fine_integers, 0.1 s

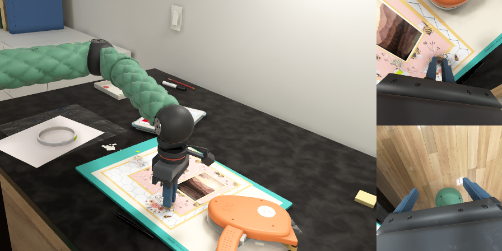R 805 7 174, 0 0 -100, 0 -100 0, 110. L 578 668 29, 0 0 -100, 38 -92 0, 13. Camera 1115 135 603, -61 66 -44, 71 70 8
80511,723,17424,31392,-13,-20,11000,57834,66801,2932,30807,6145,-37,1322

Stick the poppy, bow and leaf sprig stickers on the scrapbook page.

80493,736,17428,31402,-6,-7,11000,57830,66845,2531,30806,6162,-32,1233
